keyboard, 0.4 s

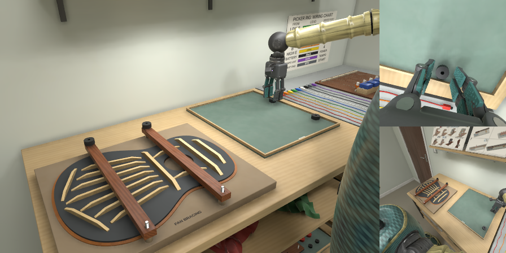R 366 459 1225, 0 100 -1, -54 0 84, 47. Base. Camera 501, -1 45 90, 100 2 0

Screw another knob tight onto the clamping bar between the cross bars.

> f14 s1
